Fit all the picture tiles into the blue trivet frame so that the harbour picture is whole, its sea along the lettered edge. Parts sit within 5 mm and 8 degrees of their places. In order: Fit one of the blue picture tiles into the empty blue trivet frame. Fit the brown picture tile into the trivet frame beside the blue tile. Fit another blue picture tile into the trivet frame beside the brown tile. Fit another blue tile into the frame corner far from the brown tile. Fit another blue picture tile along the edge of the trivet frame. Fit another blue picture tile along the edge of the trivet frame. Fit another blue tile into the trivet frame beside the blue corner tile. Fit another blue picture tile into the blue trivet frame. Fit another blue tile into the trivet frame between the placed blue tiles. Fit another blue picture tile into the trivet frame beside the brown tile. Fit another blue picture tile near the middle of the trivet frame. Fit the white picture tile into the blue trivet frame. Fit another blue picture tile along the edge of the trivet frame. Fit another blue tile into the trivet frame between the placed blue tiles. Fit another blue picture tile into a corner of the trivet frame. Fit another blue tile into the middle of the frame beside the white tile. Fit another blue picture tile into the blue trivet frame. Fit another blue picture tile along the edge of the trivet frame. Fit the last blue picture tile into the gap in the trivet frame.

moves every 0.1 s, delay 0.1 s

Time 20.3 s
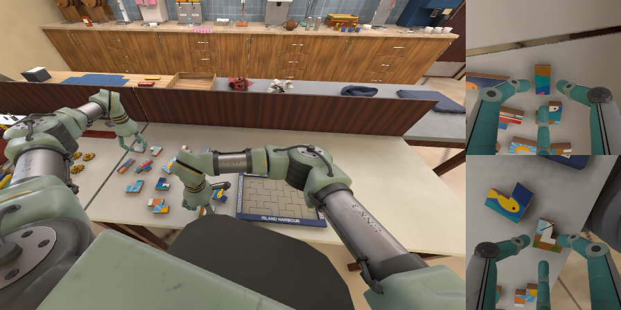C549 R469636305500600500467500406046t500469647i527516647m473516646e539573301 L378636382500600501471500596046t500531647i527485647m473484647e384564312 E519548

hold
R501499499
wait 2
R500503499
R500507499
R500511499
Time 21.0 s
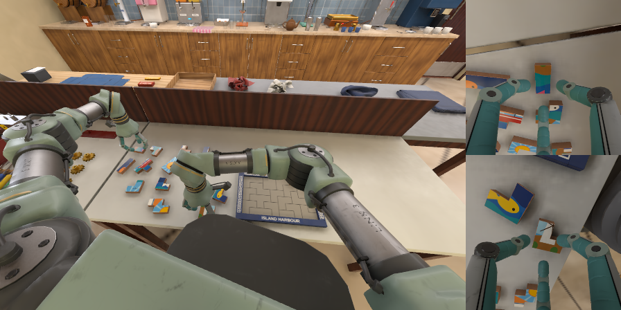C549 R469636305500600500467500406046t500469647i527516647m473516646e540573301 L378636382500600501471500596046t500531647i527485647m473484647e383563312 E519548

R501512499
R501511499
R501508499
R501505498
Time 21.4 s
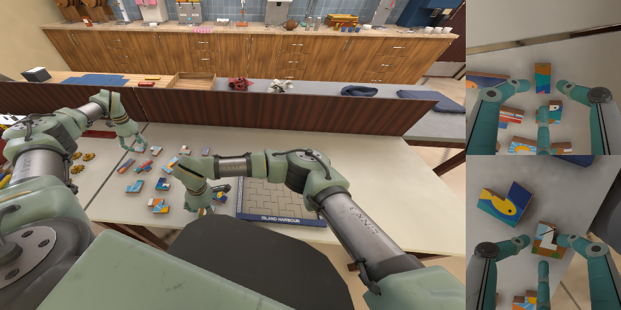C549 R469640305500600500467500406046t500469647i527516647m473516646e539576300 L378636382500600501471500596046t500531647i527485647m473484647e383563312 E519548

R500503498
hold
hold
hold
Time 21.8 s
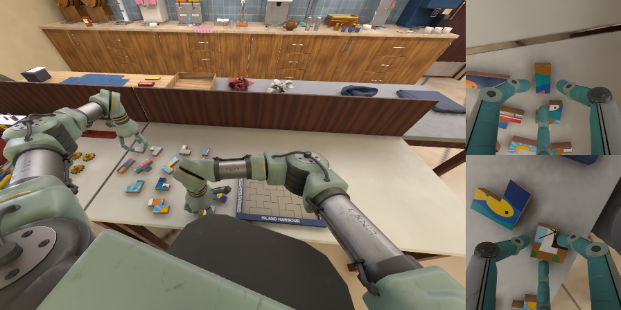C549 R469642305500600500467500406046t500469647i527516647m473516646e539577300 L378636382500600501471500596046t500531647i527485647m473484647e383563312 E519548

R501498499t500505500i496498500m503498500
Ri495497500m504497500
Rt500506500
Rt500505500i495497500m504498500
Rt500505500i495497500m504498500
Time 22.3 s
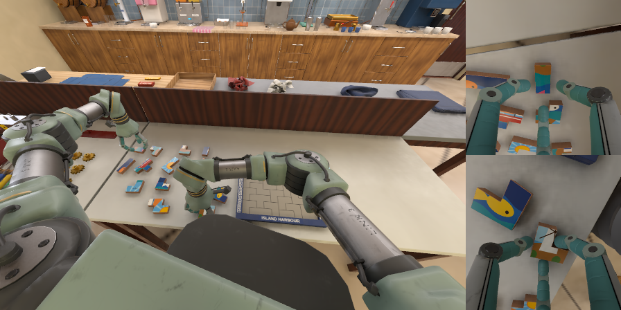C549 R469642305500600500467500406037t500474647i523513647m476513646e539577300 L378636382500600501471500596046t500531647i527485647m473484647e383563312 E519548

Rt500501500i495497500m504498500
Rt500503499i496498498m503498499
Rt500508496i491494495m508495496
Rt500513494i486492492m514492493
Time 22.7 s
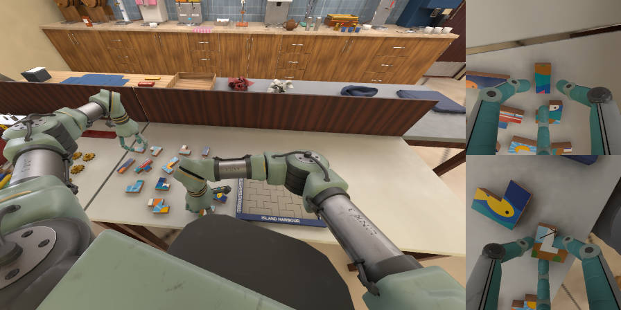C549 R469642305500600500467500406033t500476647i521512648m478512647e539577300 L378636382500600501471500596046t500531647i527485647m473484647e383563312 E519548

Rt500513494i485491492m514492493
Rt500512495
R501493499
R501487499
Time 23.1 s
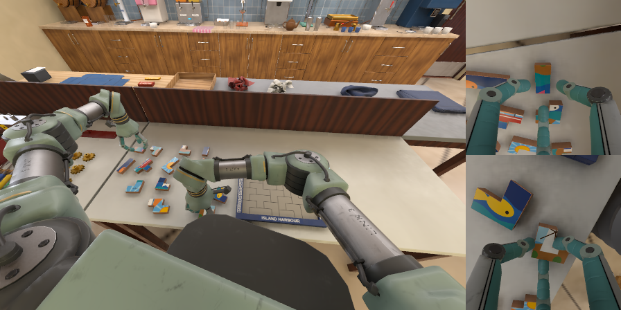C549 R469642305500600500467500406030t500478646i520512646m480512646e539577300 L378636382500600501471500596046t500531647i527485647m473484647e383563312 E519548

R503479499500499500500
R509476499500496500500
R529477503500487500500
R551483507500477500500
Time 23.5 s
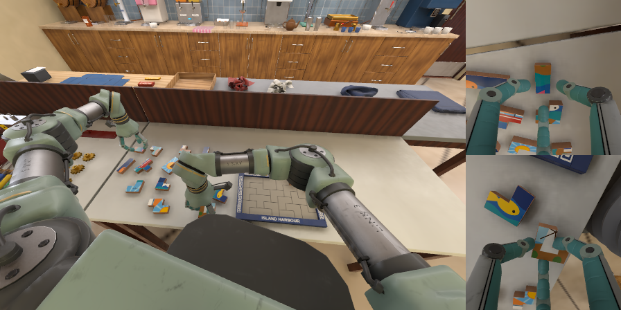C549 R471636305500600500470500405030t500478646i520512646m480512646e541573301 L379636382500600501471500596046t500531647i527485647m473484647e384563312 E519548

R568490511500469500500
R576495511500466500500e568483497
R577498511500465499500e570486491
R577499511500465499500e566483487
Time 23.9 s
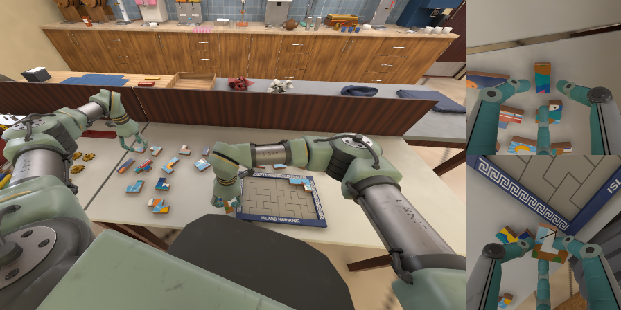C549 R495632309500600501507501400030t500478646i520512646m480512646e561566302 L378636382500600500471500596046t500531647i527485647m473484647e383563312 E519548

R576498511500465499500e565482482
R576498512500464500500e562480478 L500498498
R576498512499464500500
R576499512499464500500i486490493
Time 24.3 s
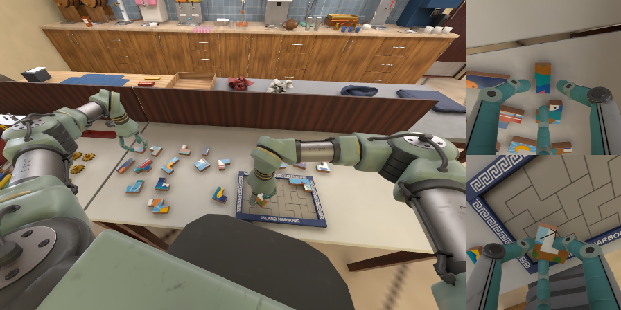C549 R522632314500600501549501413030t500478646i520512646m480512646e586560296 L378636382500600501471500596046t500531647i527485647m473484647e383564312 E519548

R577500511500465499500
R576500511500465499500
R571501510500467500500
R564503509500470500500
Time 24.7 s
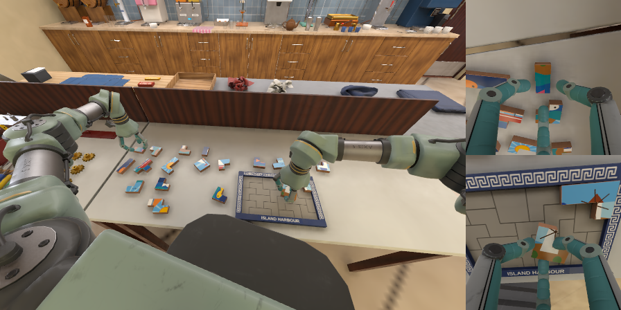C549 R549633319500600500582500442030t500478646i520512646m480512646e605552285 L378636382500600501471500596046t500531647i527485647m473484647e383564312 E519548

R546504506500478500500
R529504504501486499500
R512502501
hold
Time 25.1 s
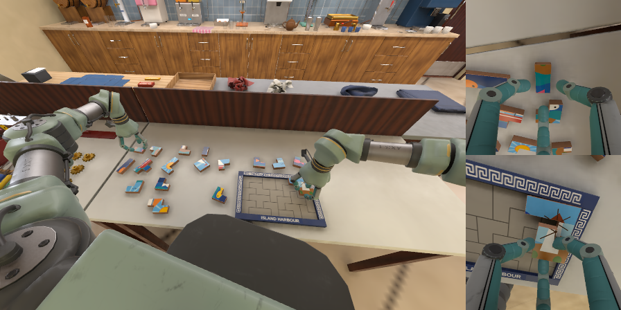C549 R565635322500600500594500465030t500478646i520512646m480512646e613550277 L378636382500600501471500596046t500531647i527485647m473484647e383564312 E519548

R500499499500499500500
hold
hold
R501501499500502501500 L500502498t500497500i498501500m503501500
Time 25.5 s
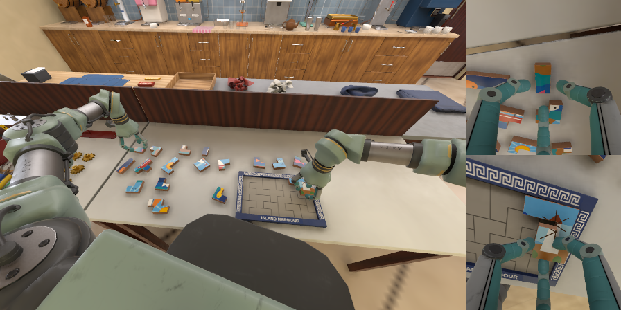C549 R565635322501600500594500466030t500478646i520512646m480512646e614550277 L378636382500600500471500596046t500531647i527485647m473484647e383564312 E519548

R500503500500503501500 L499506497t500496499i495503498m505503498
R500504500500503501500 L499510497t500498500i498501500m502501500
R500504500 L499511498
R501504500 L500510498
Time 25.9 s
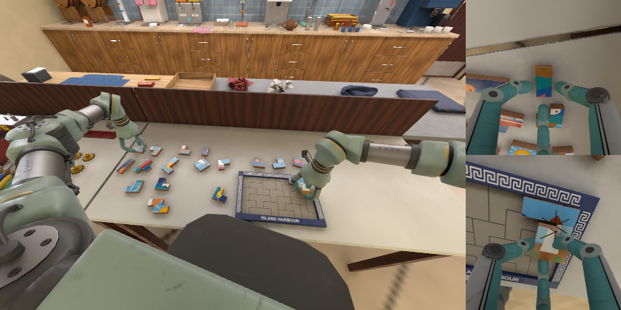C549 R565636322499600500593501464030t500478646i520512646m480512646e614551277 L377639382500600500471500596039t500528646i524486646m476486646e383565312 E519548

R501504499 L501507498
R501502499 L501504498
R501500500
L501500499
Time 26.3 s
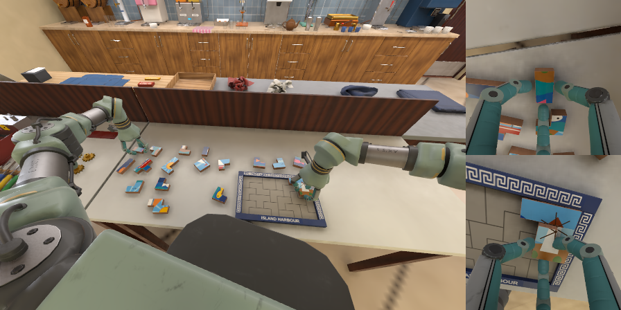C549 R565638322499600500593501463030t500478646i520512646m480512646e614552277 L377642382500600500471500596041t500528647i525486647m475486647e384566312 E519548

hold
hold
hold
Rt500509497i490492495m510493495 Lt500496500i496502500m504502500
Rt500503499i496497499m503498499 Lt500495500i495503500m505503500
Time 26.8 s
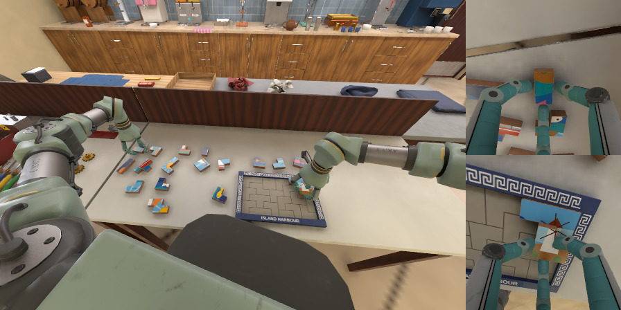C549 R565638323499600500593501463030t500478646i520512646m480512646e614553277 L377643382500600500471500596040t500528647i525486647m475486647e384567313 E519548

Rt500499500i501500500m499500500 Lt500495500i495503500
Rt500498500i502501500m498501500 Lt500495500i495503500m505503500
Rt500497500i502502500m497502500 Lt500499500i499500500m505503500
Rt500496500i503502500m497502500 Lt500497499i495503498m504502498
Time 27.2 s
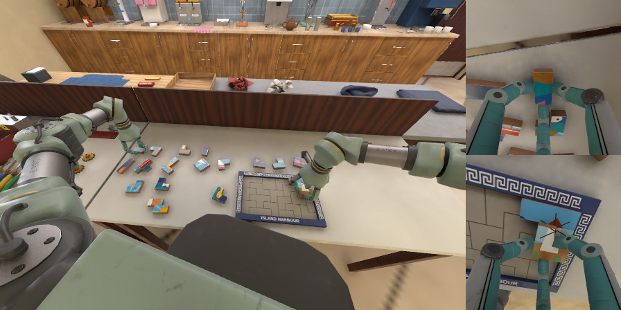C549 R565638323499600500593501463035t500475647i522513647m478513646e614553277 L377643382500600501471500596031t500523647i520488648m480488647e384567313 E519548

Lt500492497i489506495m509505495
Rt500497500i502501500 Lt500490496i488508494m510506495
Lt500491496
R501499498i501501500m499501501 Lm508505496
R501498498 L501497498
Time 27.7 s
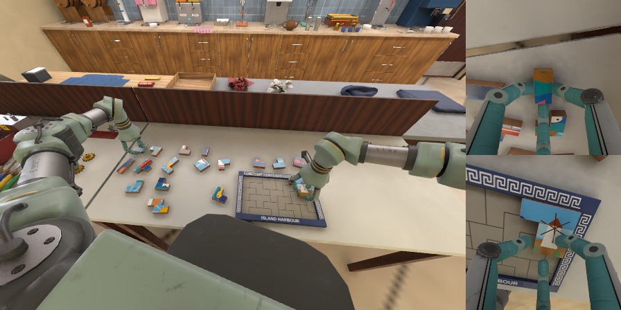C549 R565638323499600500593501463042t500471647i525514647m475514646e614552277 L377643382500600501471500596027t500522646i519489647m482490646e384567313 E519548

R501490498 L501492498
R501480499 L501486498
R502467499500502500500 L503479497
R505461500500506500500 L508475494500502500500
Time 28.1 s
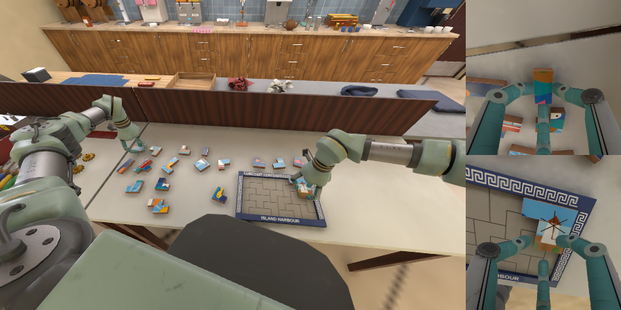C549 R566634322499600500593501463043t500471647i525515647m474515647e614551277 L377640382500600501471500596027t500522646i519489647m482490646e384566312 E519548

R513465503500519500500 L527477488500506500500
R523475506500532500500 L547483481500510500500
R531486509500544500500 L564490474500513500500
R537494511500550500500 L572494471500515500500i489509494m509505496
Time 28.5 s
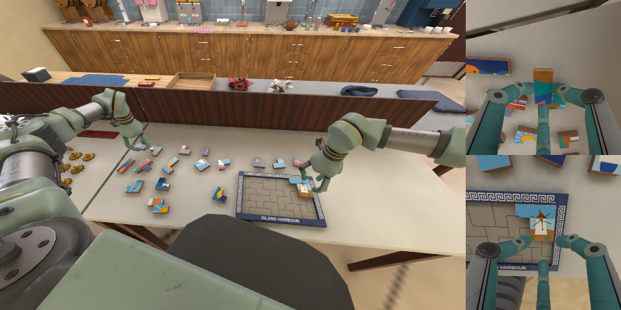C548 R571623324500600500580500440043t500471647i525515647m474515647e617544274 L388633378500600501479499598027t500522646i519489647m482490646e380562309 E519548

R538498512500553500500 L576497469499516500500t500490496i488510493m510506495
R538499512500554500500 L576498469499516500500t500489495i486511492m512506494
R537499511500554500500 L576499469499516500500t500488495m512507494
R538499511500554500500 L576499469500516500500
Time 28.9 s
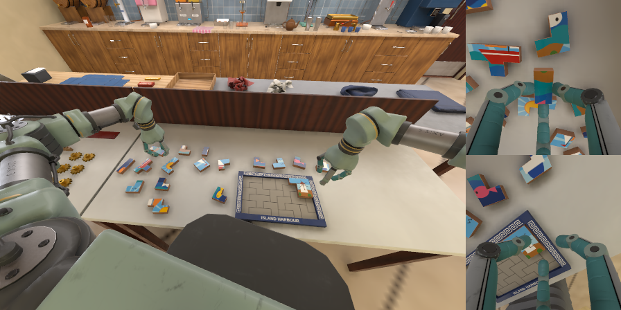C548 R584622329499600500526500403043t500471647i526515647m474515647e620546270 L415633367500600500498500600027t500522646i519489646m483490646e378562307 E519548

R538499511500554500500 L577499469500516499500
R538498512500554499500 L577498469500516499500
R538499511500554499500 L576498469500516499500
R538499511500554499500 L576498469500516500500
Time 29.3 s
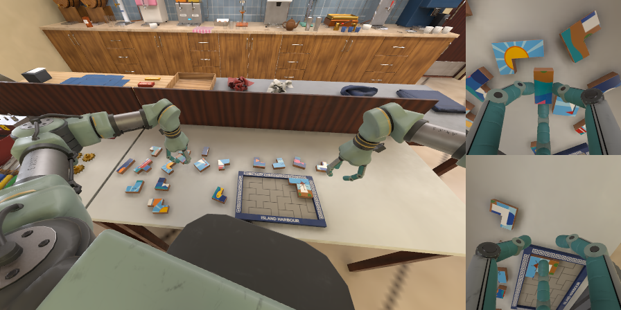C548 R598622334500600500459500409043t500471647i526515647m474515647e621549268 L443633357500600501519499598027t500522646i519489646m482490646e385564314 E519548

R536499511500551500500 L576498469500516500500
R533498510500547500500 L577498469499516500500
R524499507500535500500 L576499470499516500500
R515499503500523499500 L576499469500516500500
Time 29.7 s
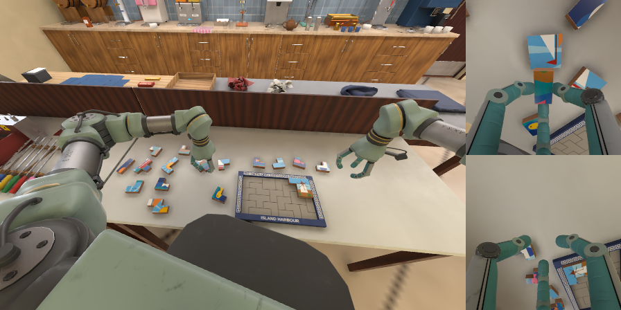C549 R610622338500600500413499450043t500471647i526515647m474515647e621551268 L470633346500600500538500592027t500522646i519489646m482490646e400568325 E519548

R506498501501511499500 L575498470500516499500
L575498469500516499500i486512492
R500498499 L575498469500516499500
L575499469500516500500
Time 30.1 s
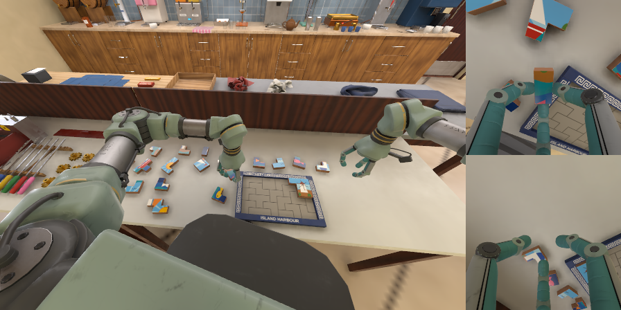C549 R613622339500600500407500463043t500471647i526515647m474515647e621552269 L498633335500600500556500583027t500522646i519490646m483490646e424570334 E519548

L576499470500516500500
L575499470500516500500
L575498470500516499500
L574498469500516499500
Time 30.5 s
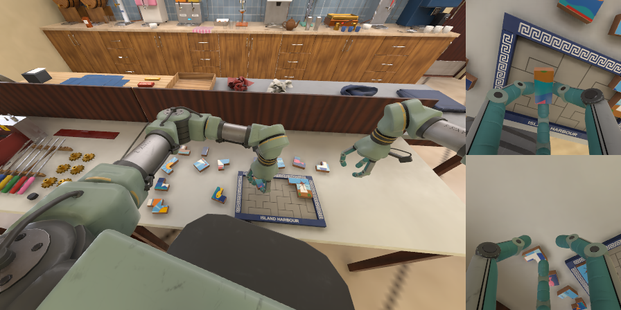C549 R613622339500600501407500463043t500471647i526515647m474515647e620552269 L525633325499600500572501570027t500522646i519490646m483490646e453571336 E519548

L574499469500516499500
L574500470500516499500
L571501472501515499500i486512492m510506495
L565502473501514499500
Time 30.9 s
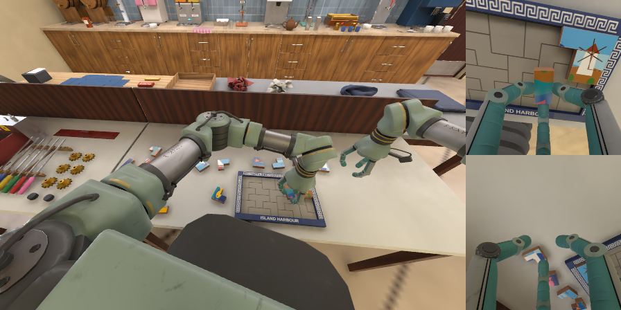C548 R613622339500600501407500463043t500471647i526515647m474515647e620552269 L553633314499600500584501554027t500522646i519490646m483490646e481569330 E519548

L548503479501511499500
L529503487500507499500
L512502495
hold
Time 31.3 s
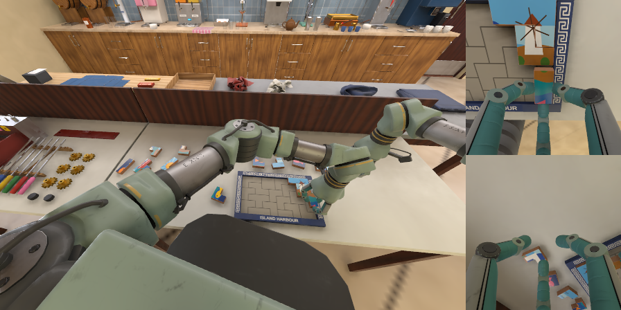C548 R612622339500600501407500463043t500471647i526515647m474515647e620552269 L569635308500600500590500543027t500522646i519490646m483490646e499568319 E519548

L499499499
Lt501487494m510506496
hold
hold
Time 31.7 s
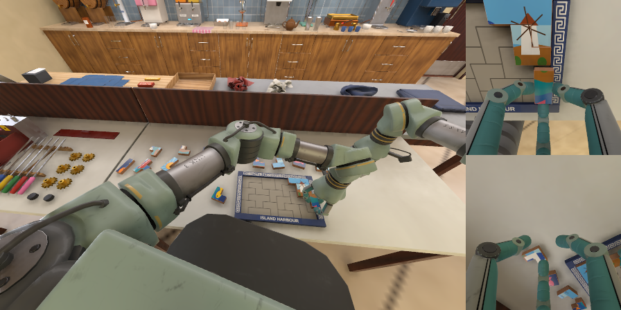C548 R613622339500600501407500463043t500471647i526515647m474515647e620552269 L570635308500600500590500543027t500522646i519490646m483490646e501569318 E519548

hold
R498498499 L498499500
R497498499 L496499500
R496498499 L496499500
L497499500
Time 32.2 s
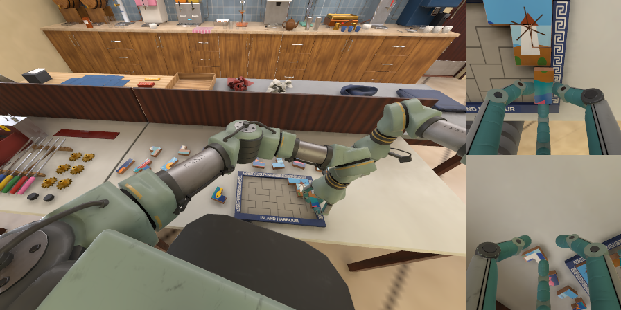C548 R612622339500600501407500463043t500471647i526515647m474515647e620552269 L570635308500600500590500543027t500522646i519490646m483490646e500569318 E519548

hold
hold
hold
L498500497501499500500
L497503496501499499500
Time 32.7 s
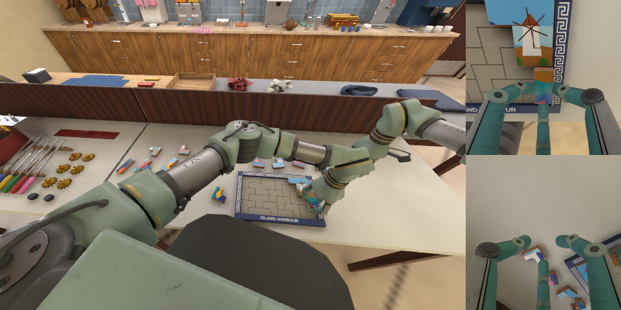C548 R612622339500600501407500463043t500471647i526515647m474515647e620552269 L569635308500600500590500543027t500522646i519490646m483490646e500569318 E519548

L497504496501499499500m509506496
L498504498
L499503499
L499503500
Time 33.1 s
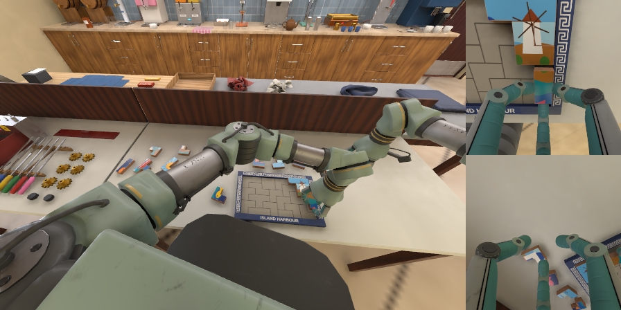C548 R612622339500600501407500463043t500471647i526515647m474515647e620552269 L569637307501600501590499544027t500522646i519490646m483490646e499570318 E519548

L499503500
L498503500
L498504499
L498503499e502509497
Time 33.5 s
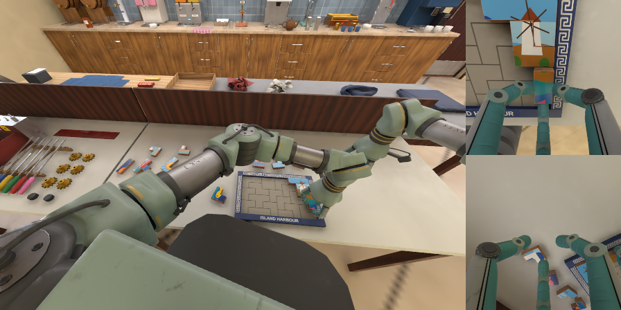C548 R612622339500600501407500463043t500471647i526515647m474515647e620552269 L569639307501600501590499544027t500522646i519490646m483490646e499571318 E519548

L499502500e502507497
L500500500
hold
hold
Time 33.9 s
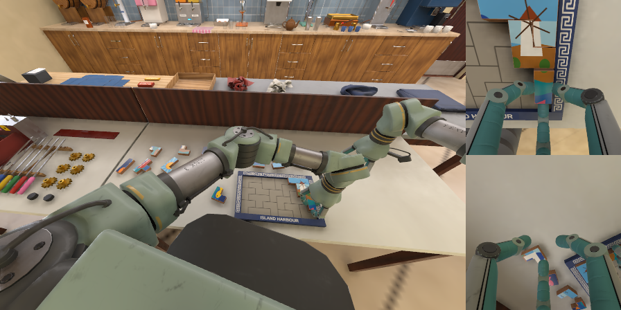C548 R612622339500600501407500463043t500471647i526515647m474515647e620552269 L569640307501600501590499544027t500522646i519490646m483490646e499573318 E519548

hold
Lt500494497i493506496m504503498
Lt500501500i499500500m501500500
Lt500501500i501499500m499499500
Lt500502500i502499500m498498500
Lt500503500i503499500m497498500
